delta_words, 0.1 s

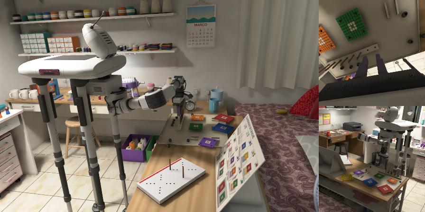R 104 596 1475, 0 100 0, -35 0 -94, 24. Base. Camera 723, -2 34 94, 100 5 0

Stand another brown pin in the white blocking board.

R right 8 down 6 away 45 ccw 3 B500500500
